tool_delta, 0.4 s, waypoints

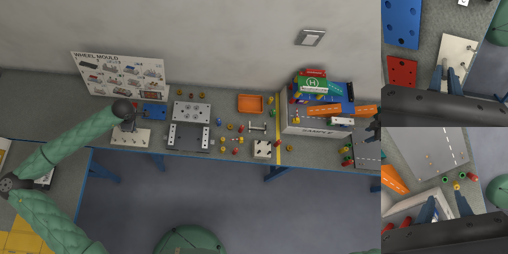R 793 1075 365, 0 100 0, -27 0 -96, 44. L -276 1159 434, 0 100 0, -10 0 -99, 13. Base. Camera 1248, 0 94 35, 100 0 0

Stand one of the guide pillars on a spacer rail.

L508500406500500500487 B500500500
